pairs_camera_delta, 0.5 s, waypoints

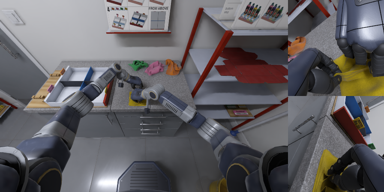R -46 31 745, 1 30 95, -98 -21 8, 0, tips 13 39 125, 24 47 125, 6 51 126, -10 43 56, -22 41 51. L -47 -42 800, 9 60 79, -99 17 -2, 0, tips 16 -46 122, 21 -59 127, 3 -53 124, -10 -43 56, -22 -41 51. Base. Head 0 52. Camera 635, 0 -61 -79

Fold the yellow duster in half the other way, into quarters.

R: position x=-5 y=+1 z=+0 rotation rx=-0.3 ry=+0.2 rz=-0.2 thumb thumb_x=+7 thumb_y=+38 thumb_z=-21 index index_x=-7 index_y=-17 index_z=-9 middle middle_x=-2 middle_y=-19 middle_z=-12 ring ring_x=+0 ring_y=+0 ring_z=-1 little little_x=+1 little_y=-1 little_z=+1 | L: position x=-3 y=+0 z=+0 rotation rx=-0.1 ry=+0.3 rz=+0.4 thumb thumb_x=+4 thumb_y=-28 thumb_z=-17 index index_x=-1 index_y=+23 index_z=-10 middle middle_x=+2 middle_y=+14 middle_z=-8 ring ring_x=+0 ring_y=+0 ring_z=+0 little little_x=+0 little_y=+0 little_z=+0 | base forward=+0 left=+0 turn_left=+0.0
